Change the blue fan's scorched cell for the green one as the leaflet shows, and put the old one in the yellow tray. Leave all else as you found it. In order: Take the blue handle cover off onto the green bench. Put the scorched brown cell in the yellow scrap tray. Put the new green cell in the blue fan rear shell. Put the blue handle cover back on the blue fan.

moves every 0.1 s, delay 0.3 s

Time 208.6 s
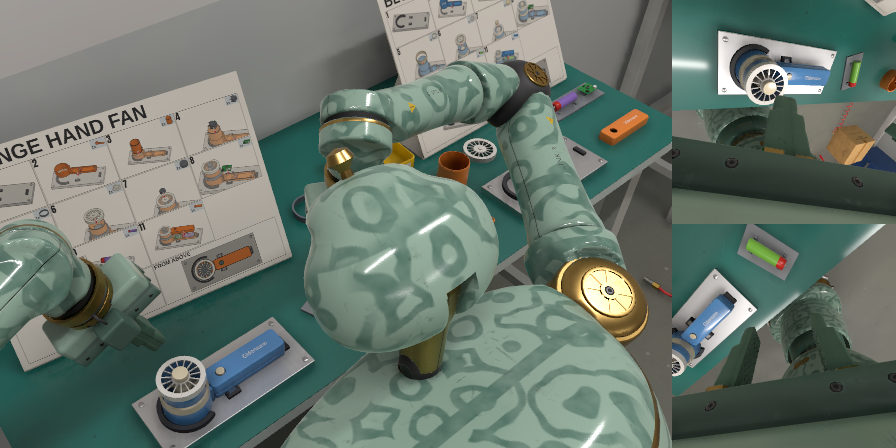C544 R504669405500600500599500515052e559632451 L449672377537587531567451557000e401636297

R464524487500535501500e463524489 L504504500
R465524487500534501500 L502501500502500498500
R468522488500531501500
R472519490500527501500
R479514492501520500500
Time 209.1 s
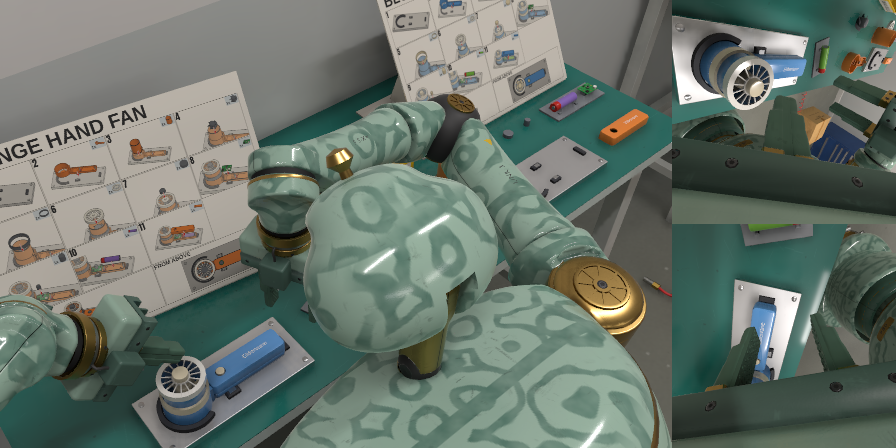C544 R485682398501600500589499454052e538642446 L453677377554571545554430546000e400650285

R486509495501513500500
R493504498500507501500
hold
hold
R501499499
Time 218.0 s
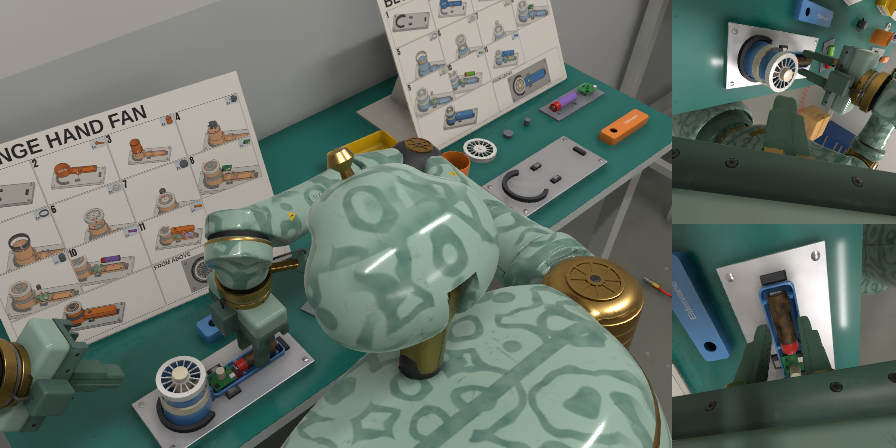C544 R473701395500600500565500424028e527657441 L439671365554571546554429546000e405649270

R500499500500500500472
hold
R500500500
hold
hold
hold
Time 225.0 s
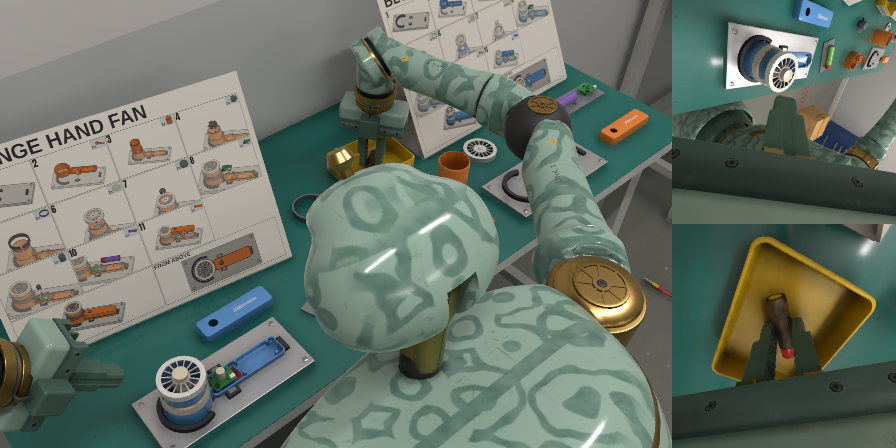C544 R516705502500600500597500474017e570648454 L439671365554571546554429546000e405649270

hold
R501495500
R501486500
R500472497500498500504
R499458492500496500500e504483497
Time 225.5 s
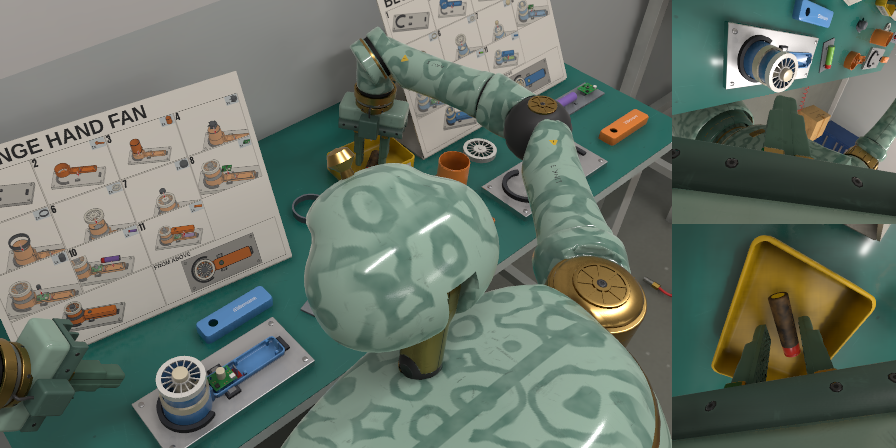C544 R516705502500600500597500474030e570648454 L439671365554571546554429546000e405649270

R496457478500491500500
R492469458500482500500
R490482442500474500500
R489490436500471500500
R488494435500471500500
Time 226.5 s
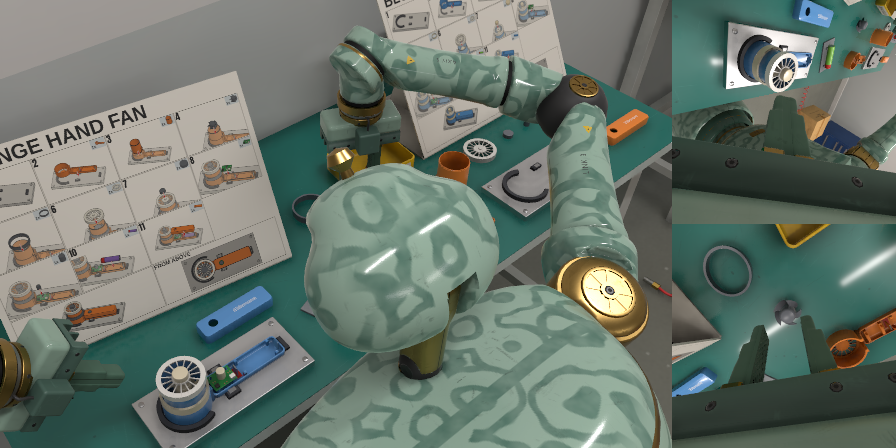C544 R509684466500600501596500529034e579638452 L439671365554571546554429546000e405650270

R487514439499472499500
R489516444499475500500
R492515455499480500500
R494512468499486500500
R496508481499492500500
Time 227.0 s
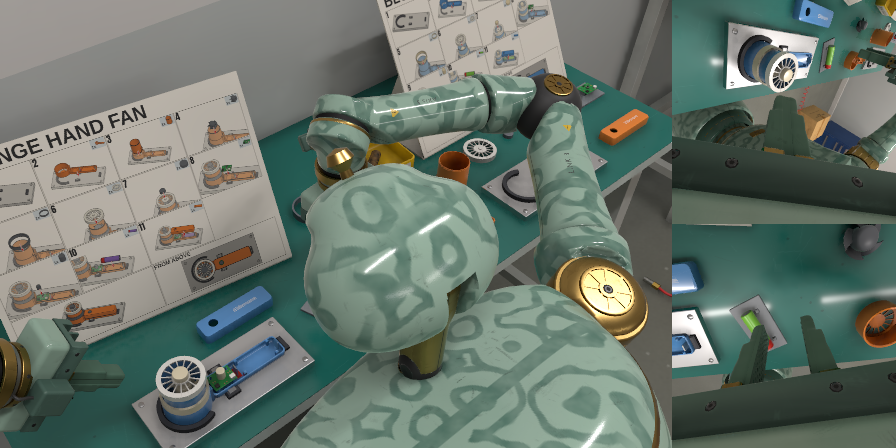C544 R501689430500600501565499576034e571638453 L439671365554571546554429546000e405649270

R499503491
R500500497499499501500
hold
hold
R501508501
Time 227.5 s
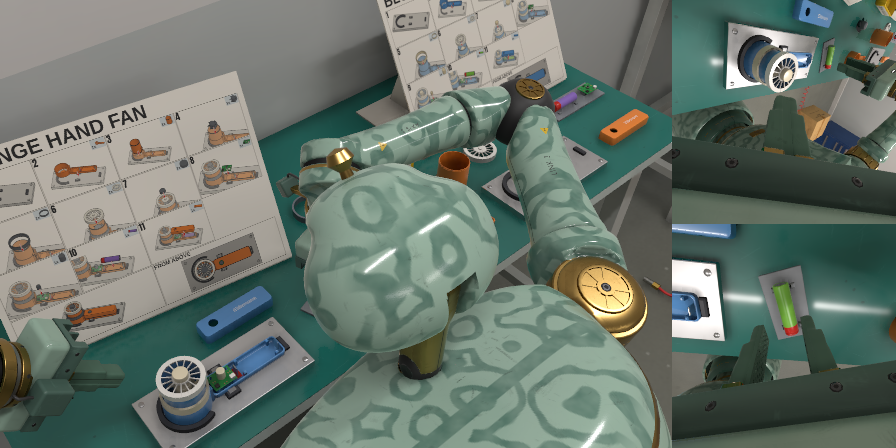C544 R499693419500600500551500586034e563640453 L439671365554571546554429546000e405649270

R502515501500499500500
R502520501
R502520501
R502517501
R501512500
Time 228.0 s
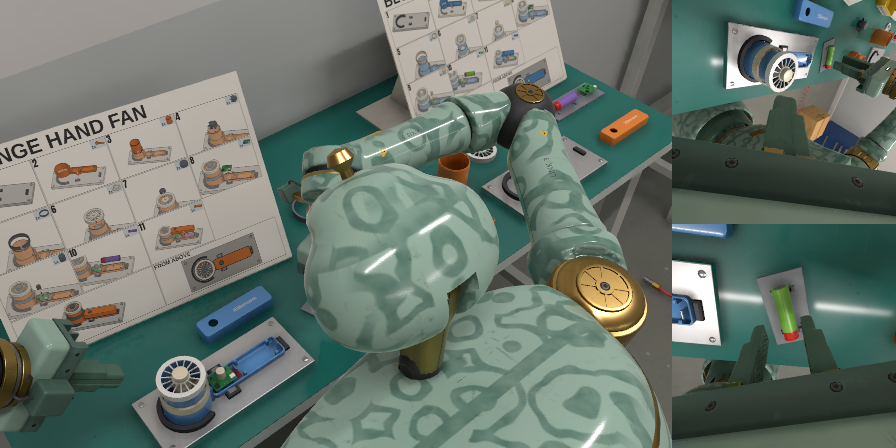C544 R499697419499600500550500587034e563642453 L439671365554571546554429546000e405650270

R500507499
hold
hold
R501499500500500500466
hold
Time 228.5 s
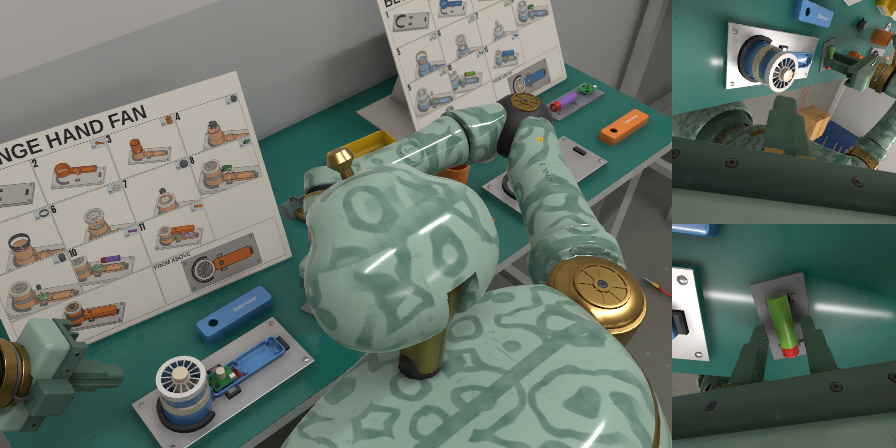C544 R500705419500600500549500587034e564646454 L439671365554571546554429546000e405649270

R500500500
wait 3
R500499500
R501494500
R501487499
R501479499
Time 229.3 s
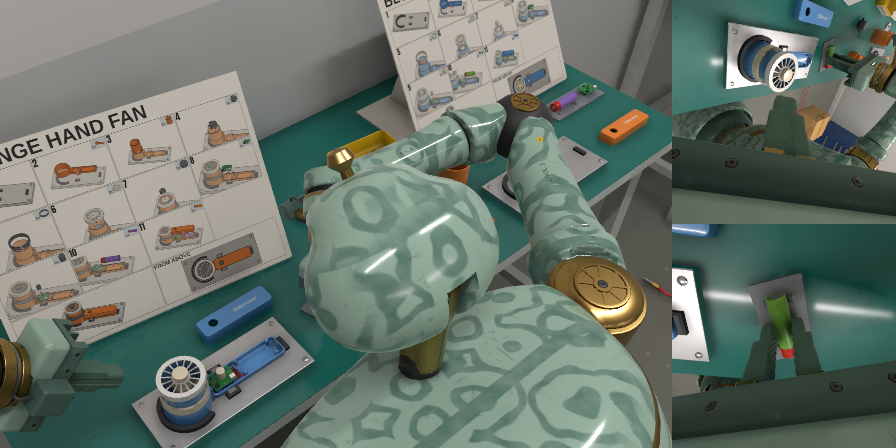C544 R500705419500600500549500587017e563647454 L439671365554571546554429546000e405649270

R501475499
R500477500
R500483500e499494499
R500491499
R501497499
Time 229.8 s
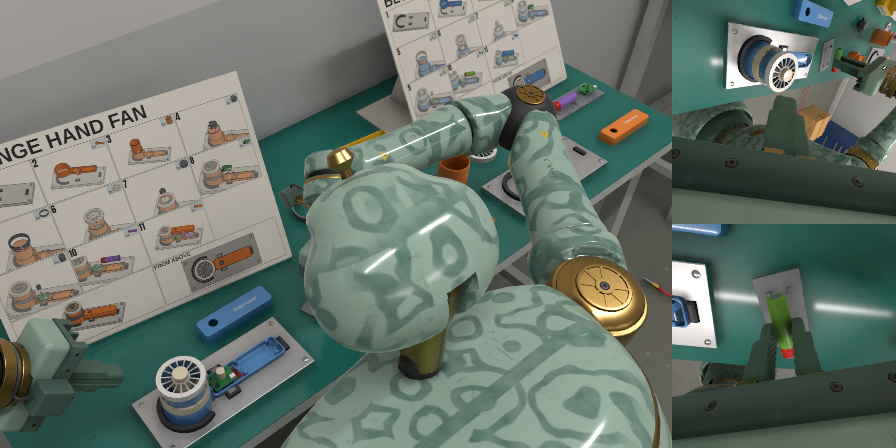C544 R500697419499600500549500587017e564642453 L439671365554571546554429546000e405649270

hold
hold
R498500498500505500500
R495500495500511500500
R490500491500519500500
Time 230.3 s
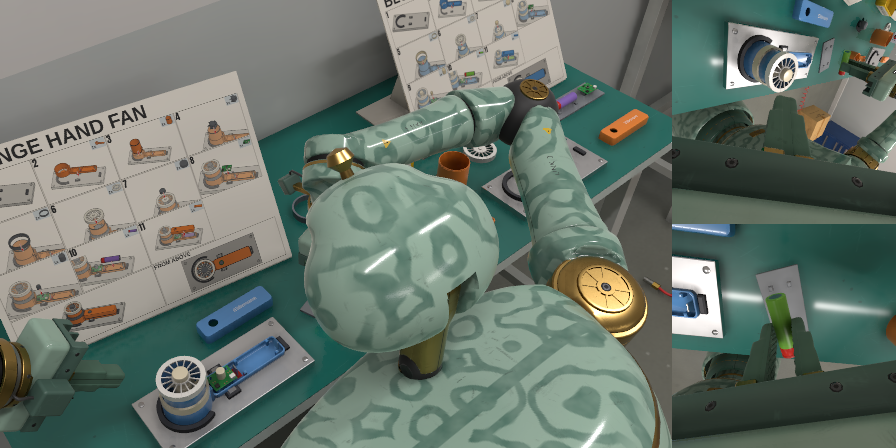C544 R500693419500600500550500587017e564640453 L439671365554571546554429546000e405649270

R487500488500526500500
R485500486500531500500
R484500485500534500500
R483500484500536500500
R483500484500536500500
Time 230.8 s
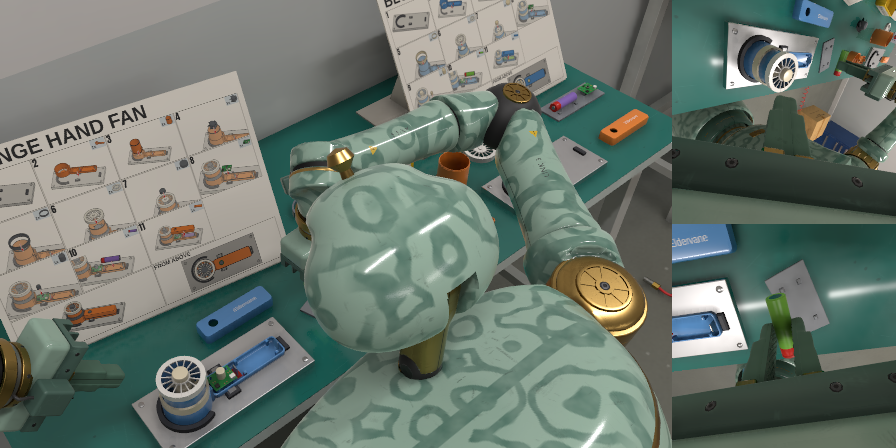C544 R495693415500600500574500567017e558642452 L439671365554571546554429546000e405649270

R483500484500536500500e475512494
R483500484500536501500e476513493
R483500484501536500500e476511492
R483500484501536500500
R483500484500536500500
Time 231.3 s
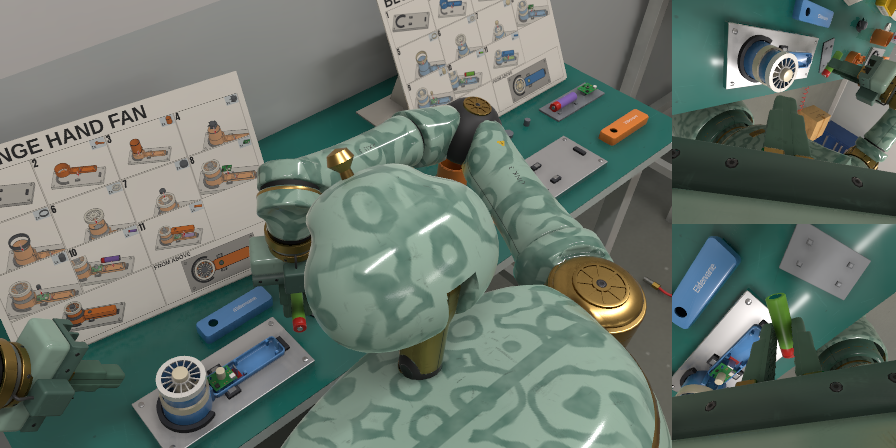C544 R486693407500600499600500508017e545646450 L439671365554571546554429546000e405650270

R483500484500535501500
R485500485500532501500
R486500487500529500500
R490500491500522500500
R494500494500514500500e491507494
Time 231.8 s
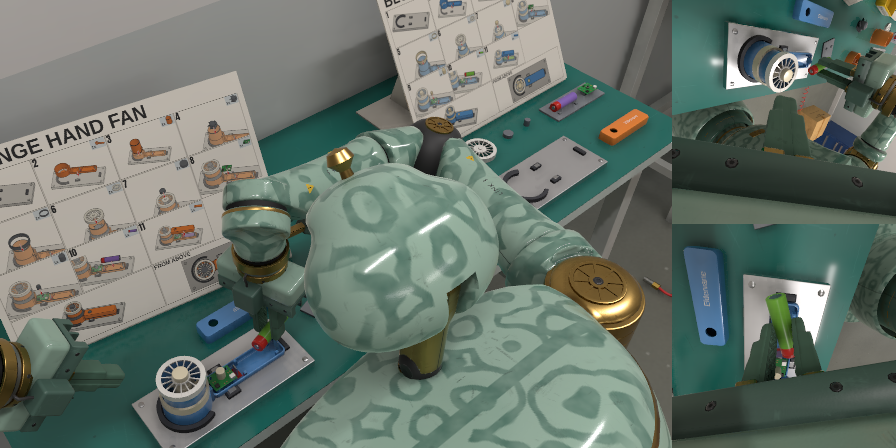C544 R477694399500600500584500446017e533651445 L439671365554571546554429546000e405649270

R497499497
R499499498500502500500
hold
hold
R501502500502500499500
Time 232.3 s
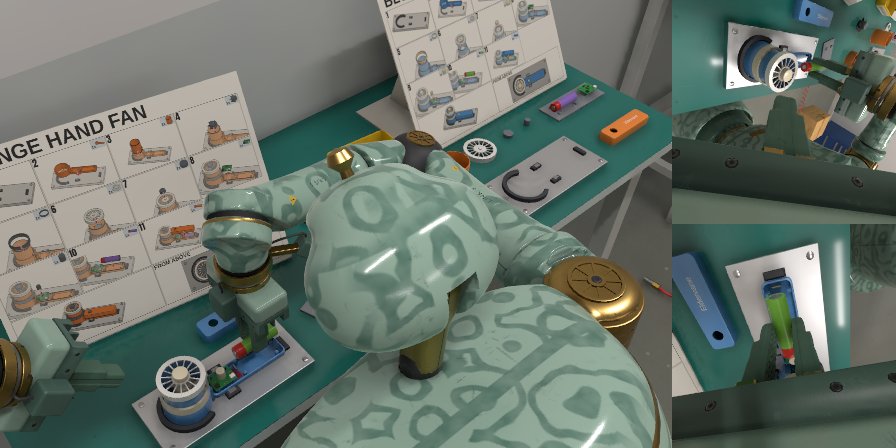C544 R473694395500600499566500424017e527654441 L439671365554571546554429546000e405649270

R502504500504500497500
R502507500505500495500
R501508501506500494500
R501507501505500495500
R501505500504500497500
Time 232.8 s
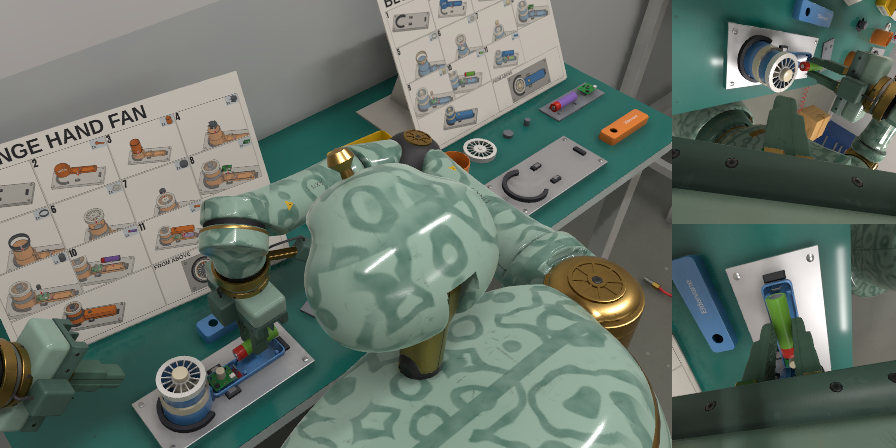C544 R473695395502600502565500424017e526653440 L439671365554571546554429546000e405649270

R501504500
R500503499
R499502498
R497502497
R498502498497500503500
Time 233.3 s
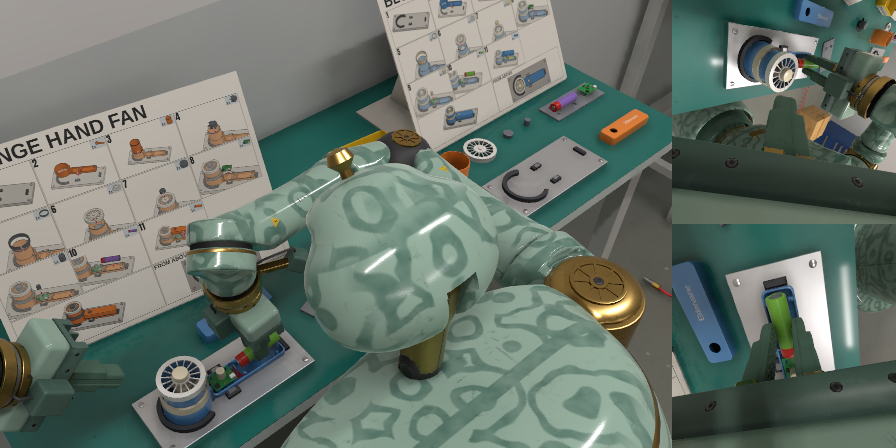C544 R474698395509599510565501424017e522651438 L439671365554571546554429546000e405649270

R500504499494500506500
R501506500494500508500
R501508500495500506500
R501510500497500504500
R501511501
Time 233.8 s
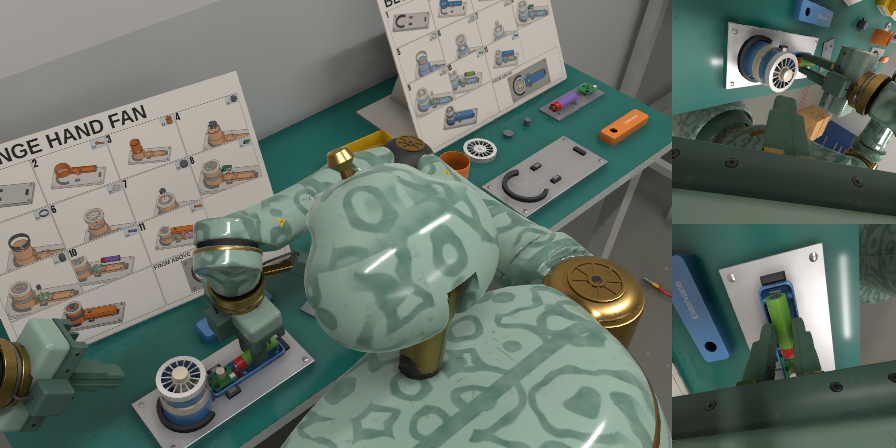C544 R473700395504600504565501424017e524655439 L439671365554571546554429546000e405649270

R501508501
hold
hold
R501504501
R501501501500500499512
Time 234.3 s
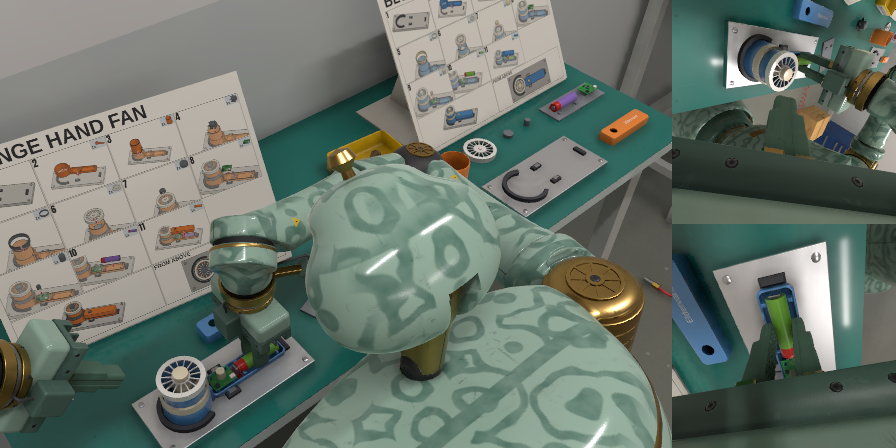C544 R473702395498600501565502424017e528659441 L439671365554571546554429546000e405649269

R501500501
hold
hold
R501498499
R501493499
R500485500500500500523
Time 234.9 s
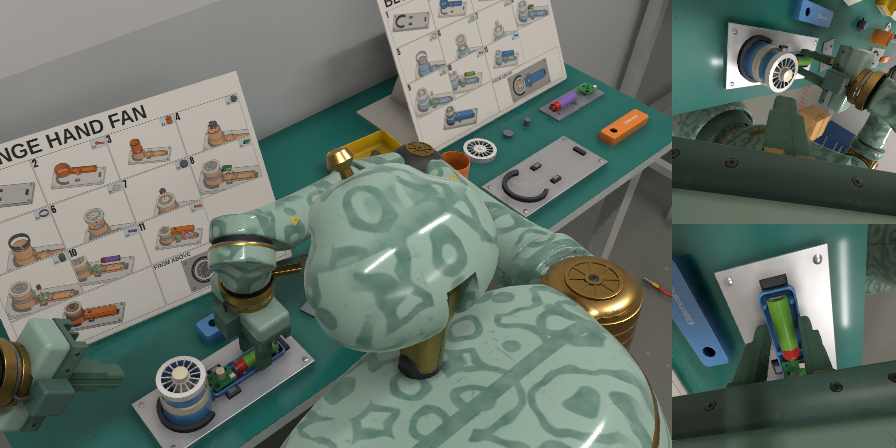C544 R473702395499600501565501424029e528659441 L439671365554571546554429546000e405650270

R498477505
R495475512e501485502
R490487524
R485502534
R484508536
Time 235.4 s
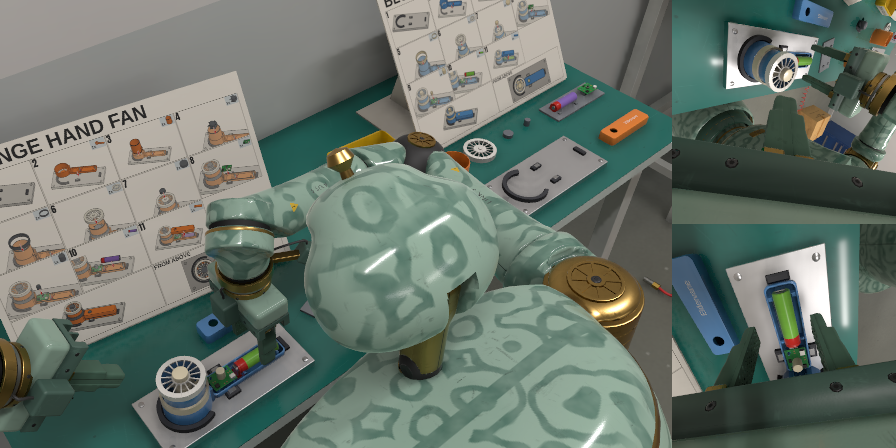C544 R472695397499600501565501424052e527655441 L439671365554571546554429546000e405649270

R486509533500500500500
R490507524
R494505516
R497502508
hold
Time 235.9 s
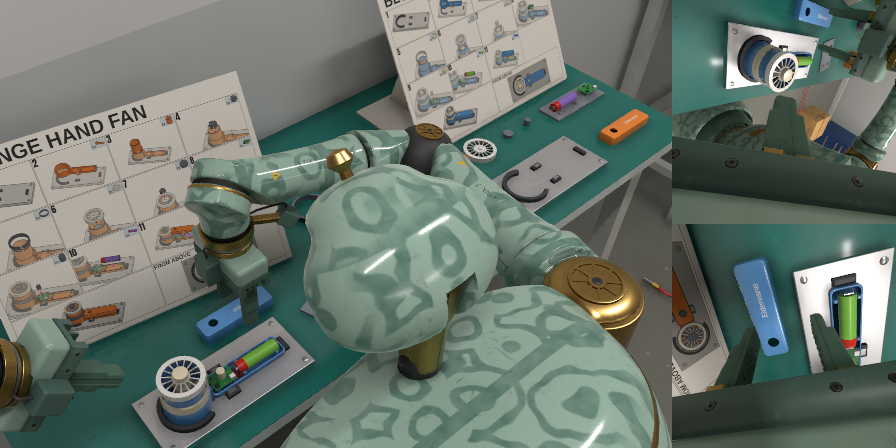C544 R465697413500600501565501424052e530652443 L439671365554571546554429546000e405650270

hold
hold
R499506500
R498512500499500500500
R498515501
R499515501
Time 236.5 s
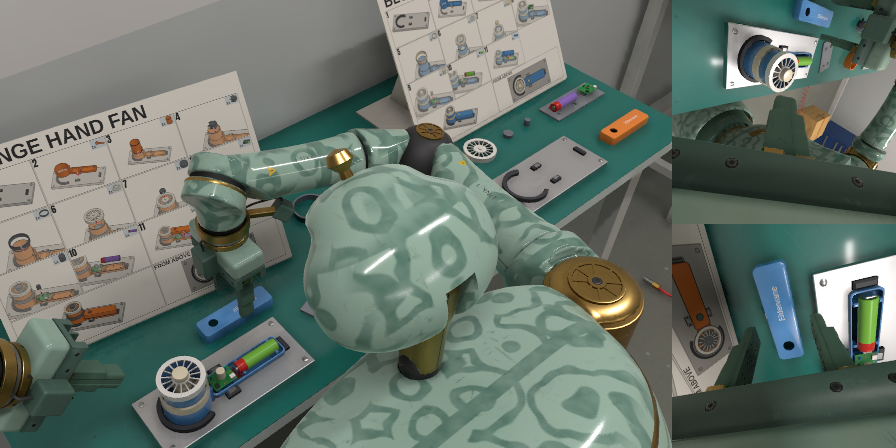C544 R464698416500600501565501424052e530653443 L439671365554571546554429546000e405650270

R500514500
R500512500
hold
hold
R500499499
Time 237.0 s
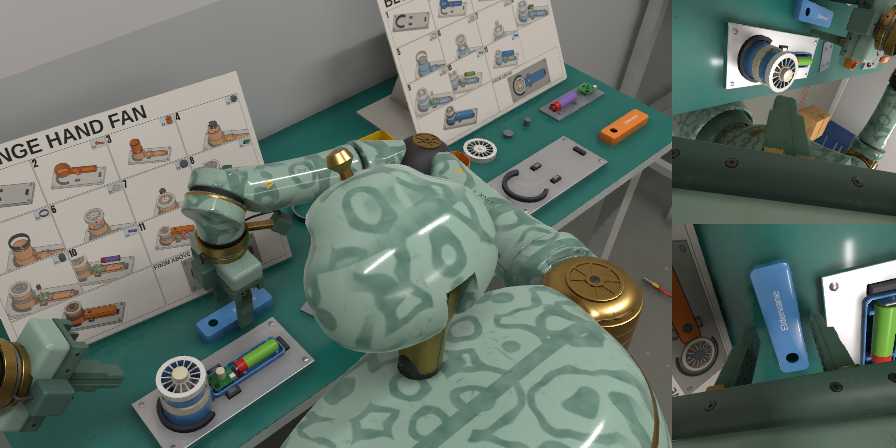C544 R463705417500600500565500424052e530657443 L439671365554571546554429546000e405650270

R501500499500500500460
R501500500500500500460
R500500500500500500465
Re500504499
hold
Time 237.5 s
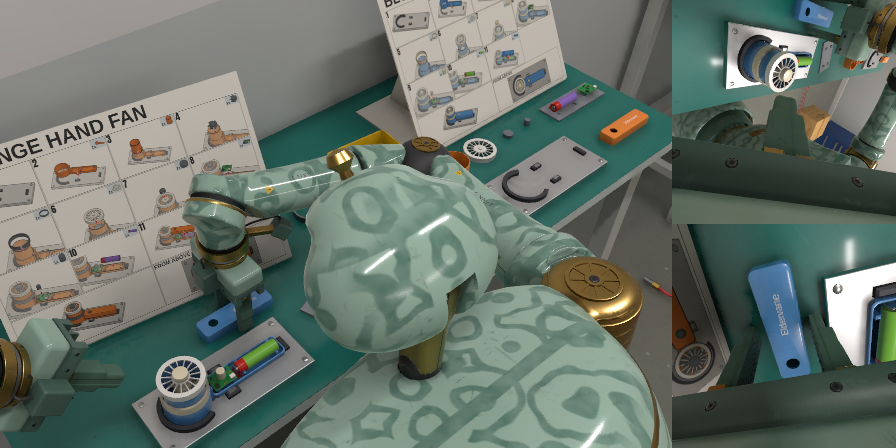C544 R463707416500600500565500424035e530658443 L439671365554571546554429546000e405650270

hold
R501495500
R501487499
R502477498
R502467495
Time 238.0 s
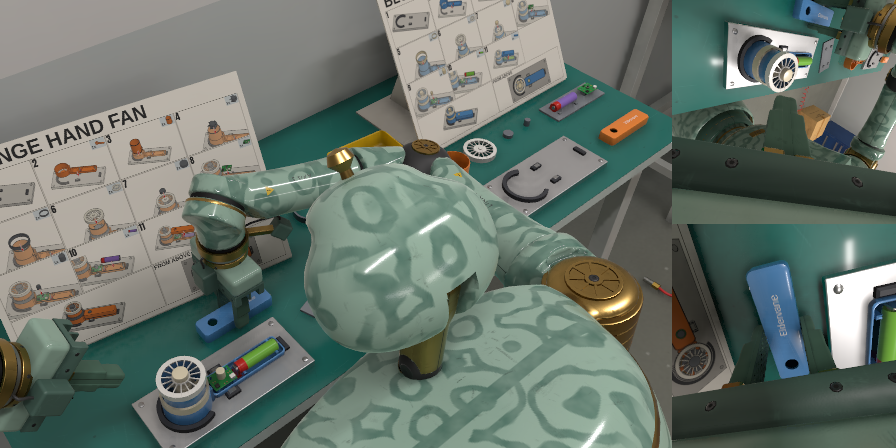C544 R463707417500600500565500424033e530659443 L439671365554571546554429546000e405650270

R506469485
R511479470
R515491459
R515497457e490507494
R513500463
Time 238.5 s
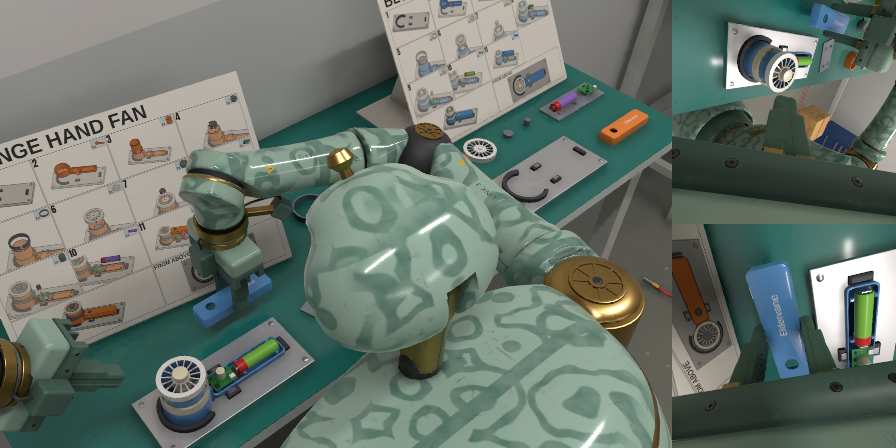C544 R464695414499600500565500424033e529651443 L439671365554571546554429546000e405649270

R510501473500501499500
R506500485
R503499493
hold
R500500500
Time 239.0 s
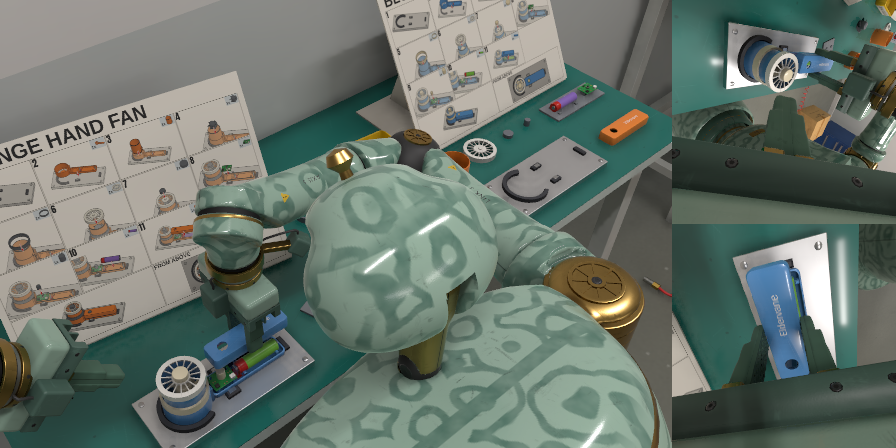C544 R471693395500600500565500424033e525653440 L439671365554571546554429546000e405650270

hold
hold
R498504498500499501500
R495510497
R495512496
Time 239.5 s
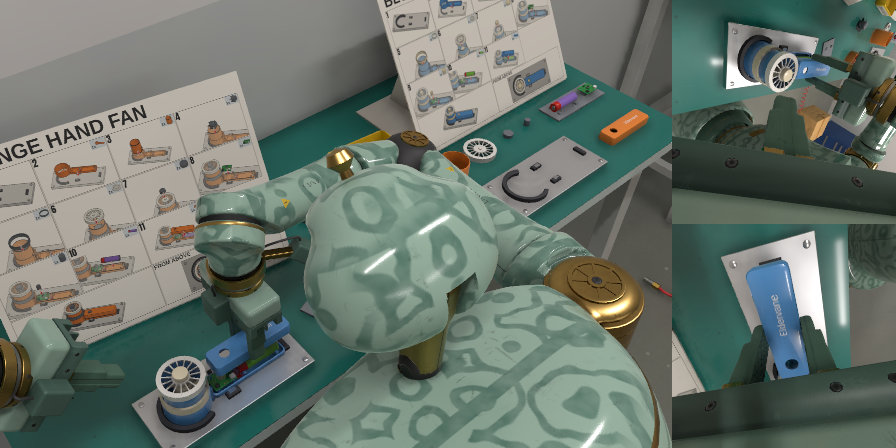C544 R471693393500600500564500423033e524653439 L439671365554571546554429546000e405650270

R496512497
R498511498
R499510499
R500510500
R501510500
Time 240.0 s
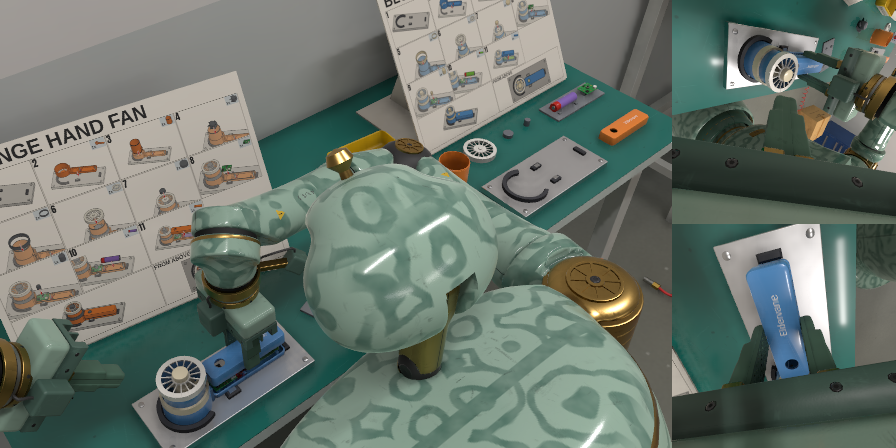C544 R469697392499600500565500424033e523656438 L439671365554571546554429546000e405650270

R501512500
R501516500
hold
hold
R499508501
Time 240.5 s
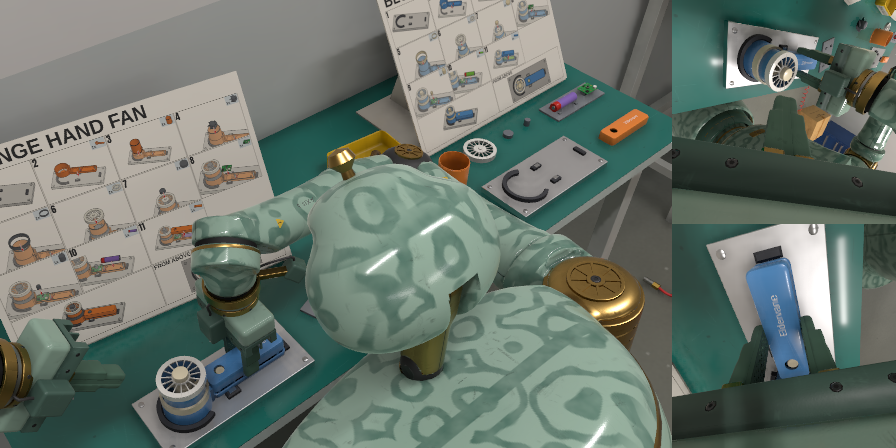C544 R469701392499600500565501424033e523658438 L439671365554571546554429546000e405650270

R499504500
R500500500
R500497500
R500496500
hold
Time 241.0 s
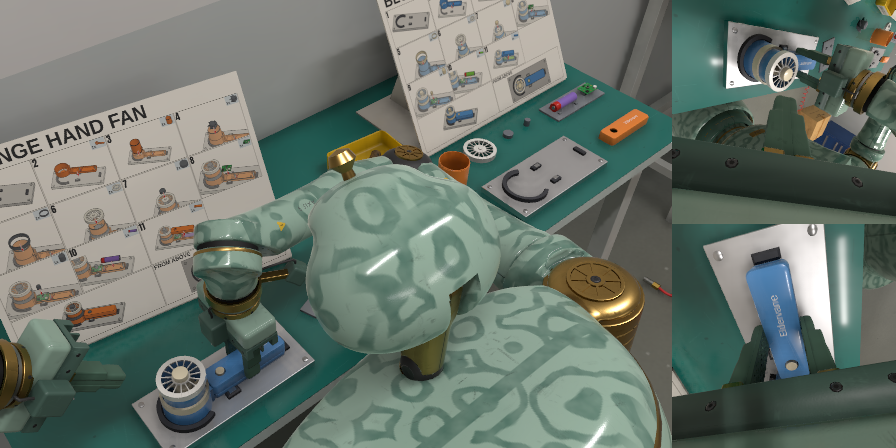C544 R469701392499600500565501424033e523658438 L439671365554571546554429546000e405650270

hold
R499498500500500500523 L501499500500500500540
L501500500500500500540
R500499500 L500500499500500500540
R501498500e500503499 L500500499500500500522
R501490500
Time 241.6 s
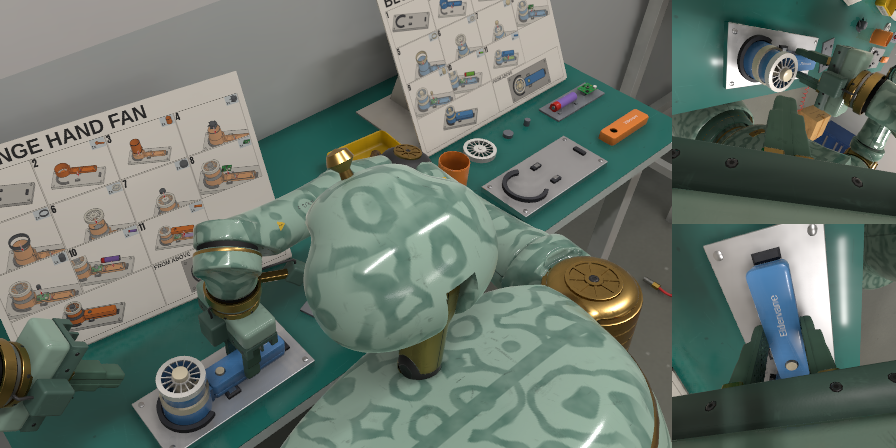C544 R469701392499600500565501424033e523658438 L439671365554571546554429546000e405650270

R502480500
R506466500
R513456500
R522454500500499500500
R528460501
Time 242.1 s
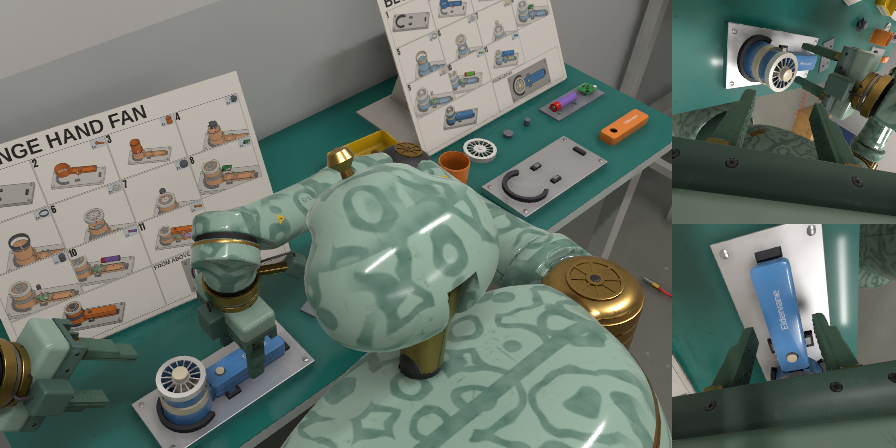C544 R469698392499600500565501424056e523656438 L439671365554571546554429546055e405649270

R526470501
R518480501e508490504
R509490500
hold
hold
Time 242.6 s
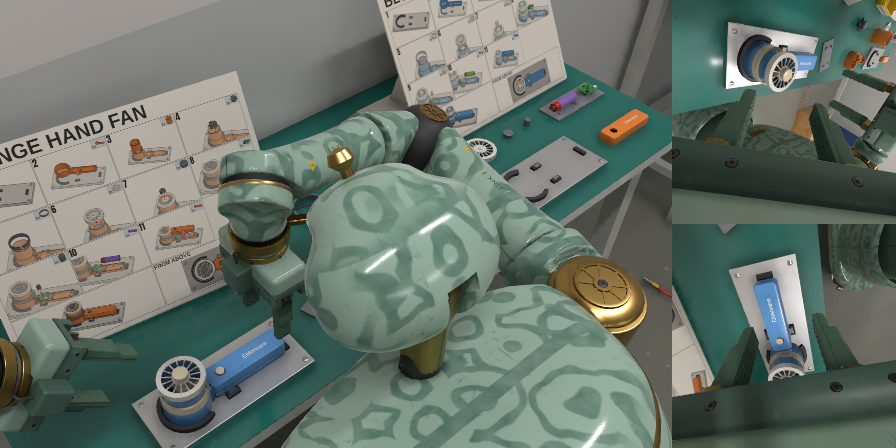C544 R479676393498600500565501424056e529642441 L439671365554571546554429546055e405649270

hold
hold
R501500500
hold
hold
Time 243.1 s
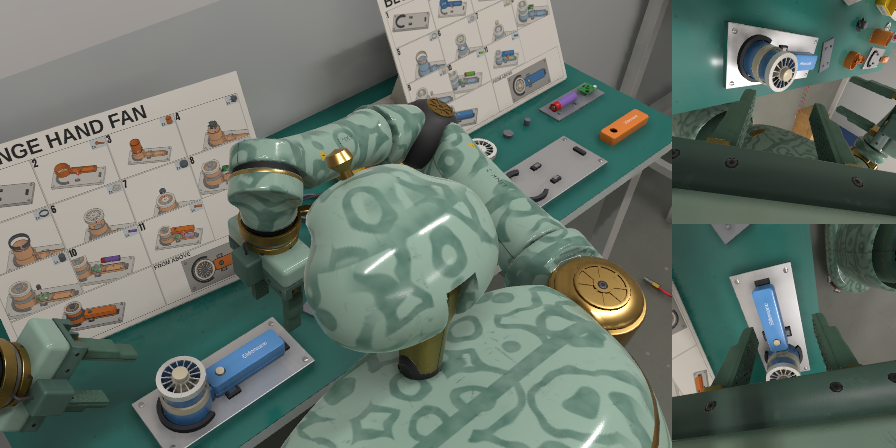C544 R482674393499600500565501424056e530641442 L439671365554571546554429546055e405650270

hold
hold
hold
hold
hold
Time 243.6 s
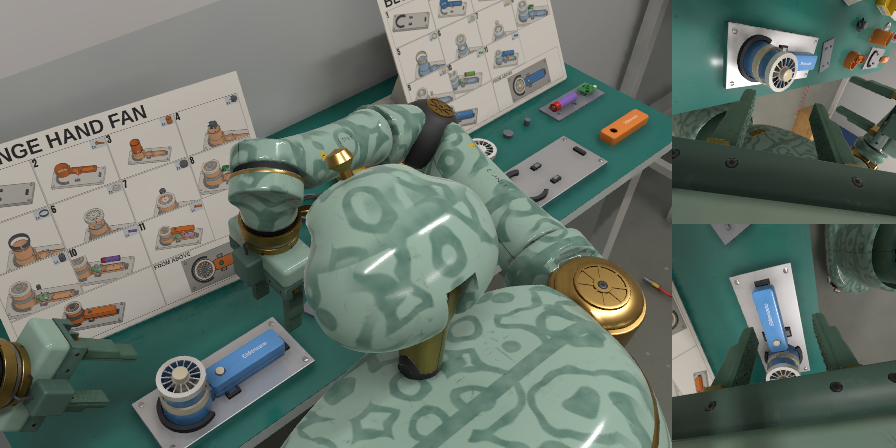C544 R482674393499600500565501424056e530641442 L439671365554571546554429546055e405650270

done
